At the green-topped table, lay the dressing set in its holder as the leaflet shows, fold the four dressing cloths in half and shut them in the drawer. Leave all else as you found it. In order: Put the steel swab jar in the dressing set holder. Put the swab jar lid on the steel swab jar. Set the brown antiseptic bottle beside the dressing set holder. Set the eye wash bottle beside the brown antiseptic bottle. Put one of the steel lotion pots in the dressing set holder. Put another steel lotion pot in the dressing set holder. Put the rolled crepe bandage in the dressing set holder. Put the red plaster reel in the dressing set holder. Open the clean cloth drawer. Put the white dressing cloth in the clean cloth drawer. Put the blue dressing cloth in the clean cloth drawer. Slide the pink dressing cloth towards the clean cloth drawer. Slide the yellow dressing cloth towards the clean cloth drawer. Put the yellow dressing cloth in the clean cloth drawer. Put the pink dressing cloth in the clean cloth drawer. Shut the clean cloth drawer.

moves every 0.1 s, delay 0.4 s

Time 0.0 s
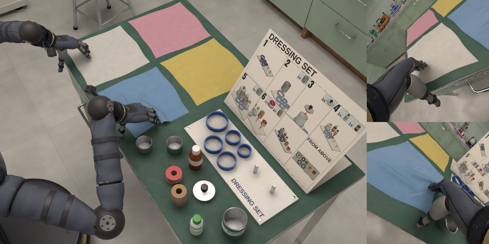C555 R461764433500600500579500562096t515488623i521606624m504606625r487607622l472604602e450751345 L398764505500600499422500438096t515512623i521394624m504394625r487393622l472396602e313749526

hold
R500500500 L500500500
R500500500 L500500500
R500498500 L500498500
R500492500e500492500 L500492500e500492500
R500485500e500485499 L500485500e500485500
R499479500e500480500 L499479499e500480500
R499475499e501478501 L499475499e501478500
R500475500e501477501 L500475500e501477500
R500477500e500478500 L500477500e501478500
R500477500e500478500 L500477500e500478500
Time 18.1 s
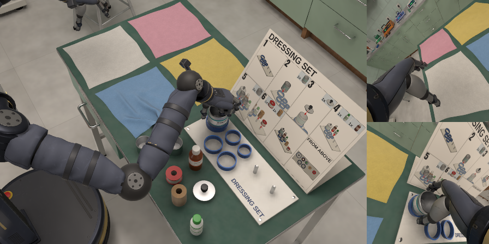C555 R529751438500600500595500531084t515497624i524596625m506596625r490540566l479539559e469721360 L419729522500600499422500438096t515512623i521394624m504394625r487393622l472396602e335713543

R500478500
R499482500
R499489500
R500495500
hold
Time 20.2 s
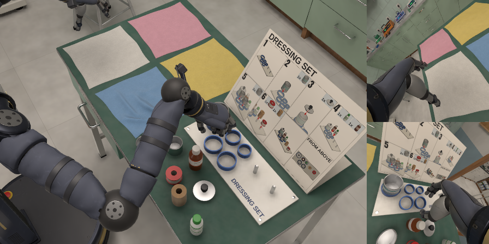C555 R522731405500600500600500506040t515520624i524576625m506575625r490540564l479539559e464708336 L419729522500600499422500438096t515512623i521394624m504394625r487393622l472396602e335713543

R494511468500507501500
R496518477500505500500
R497525486500503500500
R498529493500502500500
R499530497
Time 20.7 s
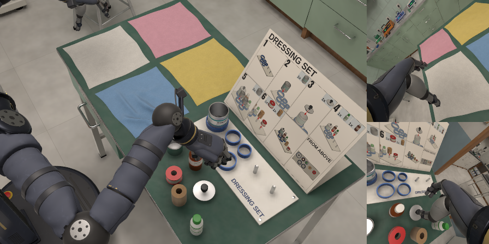C555 R518733382500600500599500488046t515516624i524577625m506577625r490540566l478539559e452695317 L419729522500600499422500438096t515512623i521394624m504394625r487393622l472396602e335713543

R499527498500501500500
R499519498
R500512499
hold
R500502500
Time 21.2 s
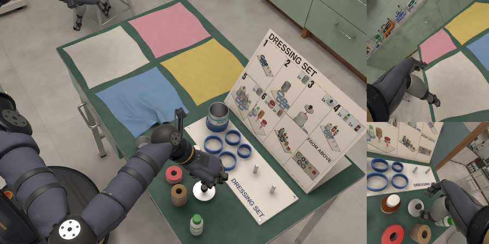C555 R517747376500600500599500483046t515516624i524577625m506577625r490540566l478539559e447689313 L419729522500600499422500438096t515512623i521394624m504394625r487393622l472396602e335713543

hold
hold
R500501500
R500504500
R499508500
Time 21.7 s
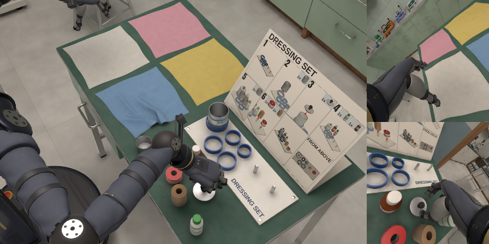C555 R516752376500600500599500483046t515516624i524577625m506577625r490540566l478539559e447690313 L419729522500600499422500438096t515512623i521394624m504394625r487393622l472396602e335713543

R499511500
R500512500
R500512500
R500509500
R500506500
hold
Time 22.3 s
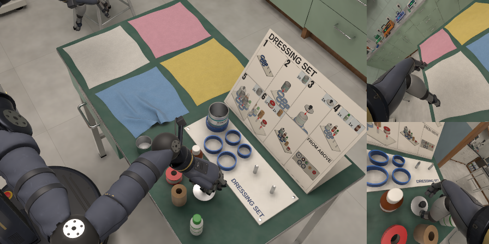C555 R516755376500600500599500483046t515516624i524577625m506577625r490540566l479539559e448691313 L419729522500600499422500438096t515512623i521394624m504394625r487393622l472396602e335713543

hold
hold
Rt500509500i500492500m500492500
Rt500513500i500488500m500488500
Ri500488500m500488500
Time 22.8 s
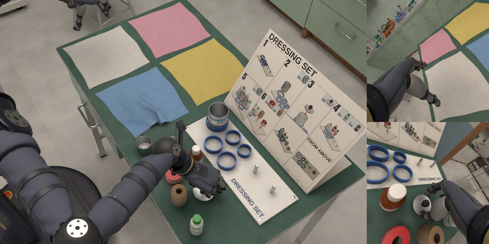C555 R516759376500600500599500483046t515516624i524577625m506577625r490540566l478539559e448692314 L419729522500600499422500438096t515512623i521394624m504394625r487393622l472396602e335713543

Rt500510500i500488500m500488500
Rt500509500m500495500
R500500500t500497500m500495500
Rt500501499i500499499m500498499
Rt500508497i499497498m500494497r500500498l500500498
Rt501517495i499494498m499493497r500500497l501500497
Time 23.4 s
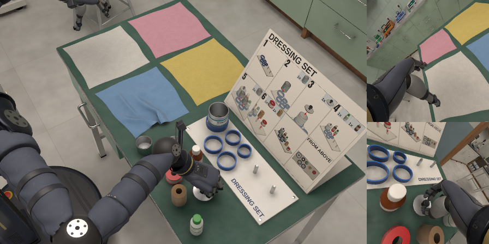C555 R516759376500600500599500483020t515528624i524564626m506564625r490540566l478539559e448692314 L419729522500600499422500438096t515512623i521394624m504394625r487393622l472396602e335713543

Rt501517495i499494498m499493497
Ri499493498m499492497r500500497l501501497
Rr500500497
Rl501500498
Rr500500497l500500498
hold
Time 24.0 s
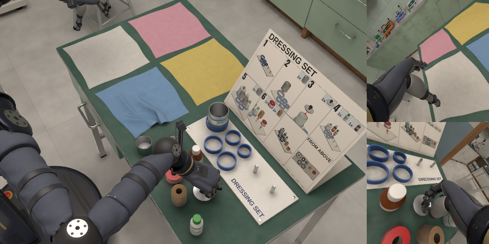C555 R516759376500600500599500483014t515531624i524559625m506561625r490540563l479539557e448692314 L419729522500600499422500438096t515512623i521394624m504394625r487393622l472396602e335713543

R500497500r500501497l500500498
R500493500
R500484500r500501498l500501498
R500475500t500510498i499496499m500494498r500501498
R500467500t500511497
R500463500t500513496i499494498m500492497r500501499l500501499
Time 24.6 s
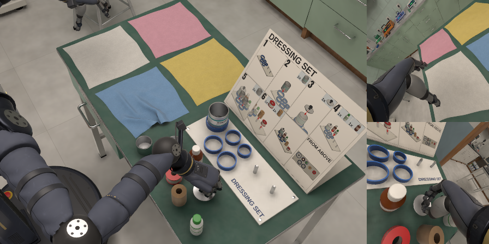C555 R516759376500600500599500483014t515531624i524558625m506561625r490540559l479540553e448692314 L419729522500600499422500438096t515512623i521394624m504394625r487393622l472396602e335713543

R501461501t501515495r499502499
R501463503i499493497m500491496
R502468509500498500500
R504475517500496500500
R507484528500494500500
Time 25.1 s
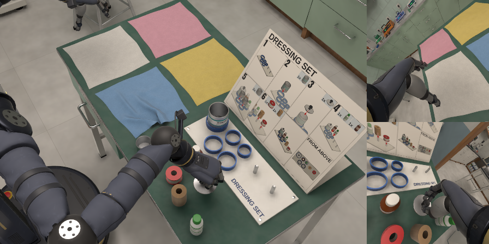C555 R517745376500600500599500483014t515531624i524558625m506561626r490541556l478541551e447689312 L419729522500600499422500438096t515512623i521394624m504394625r487393622l472396602e335713543

R509492537500492500500
R510497543500490500500
R509498546499490500500
R509499546499490500500
R509499546500489500500
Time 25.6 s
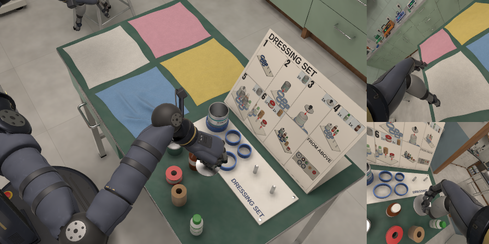C555 R518730383500600500599500488013t515531624i524557624m506561625r490543556l478542551e452695317 L419729522500600499422500438096t515512623i521394624m504394625r487393622l472396602e335713543

R509499546500489500500
R509498546501490499500
R509499545501490499500
R509501542500491499500
R507504536500492499500
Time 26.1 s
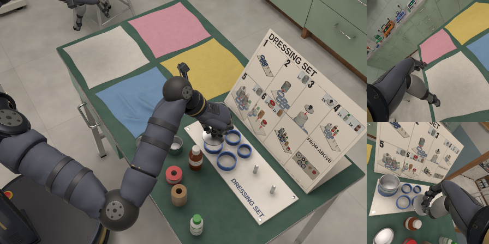C555 R523729407499600500600501508013t515531624i524557624m506561625r490543556l478542551e465710338 L419729522500600499422500438096t515512623i521394624m504394625r487393622l472396602e335713543

R505509528500493500500
R504513520500495500500
R503514513501497499500
R501513508
R500509505500499500500
